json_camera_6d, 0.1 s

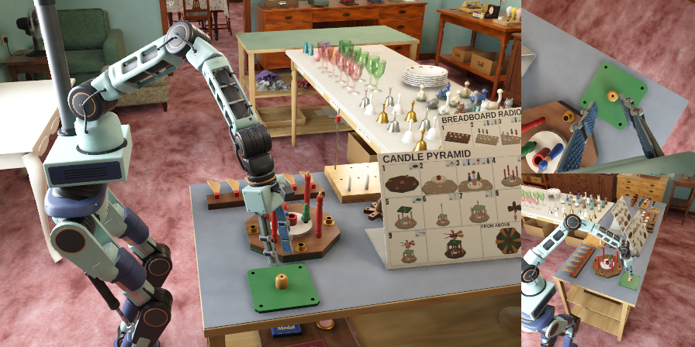R 46 187 1165, 22 92 31, -57 38 -73, 49. Base. Camera 794, -2 -89 -45
{"arm": {"position": [0.046, 0.187, 1.165], "rotation": [0.790, 0.015, -0.613, -0.571, 0.382, -0.727], "gripper": 0.049}, "base": [0.000, 0.000, 0.000]}

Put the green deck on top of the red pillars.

{"arm": {"position": [0.046, 0.210, 1.166], "rotation": [0.781, 0.012, -0.625, -0.583, 0.375, -0.721], "gripper": 0.049}, "base": [0.000, 0.000, 0.000]}
